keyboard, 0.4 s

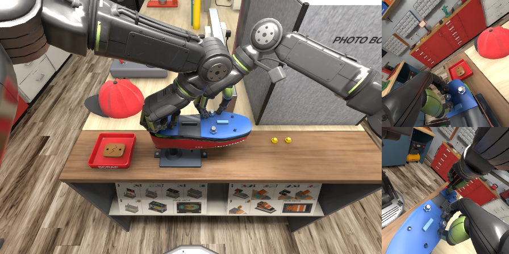R 61 381 376, -3 100 -1, -98 -3 -21, 24, tips 16 28 124, 24 66 126, 7 66 126, -10 40 66, -22 39 60. L -75 381 323, -4 100 -1, 99 5 10, 24, tips 15 -27 125, 23 -66 126, 6 -67 125, -10 -40 66, -21 -39 59. Base. Head 0 50. Camera 1387, 0 77 64, 100 0 0

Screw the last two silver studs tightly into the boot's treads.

R> x10 thumb 0 6 0 index 0 -4 0 middle 0 -6 0 L> a1 f1 x10 thumb 0 -6 0 index 0 6 0 middle 1 5 0
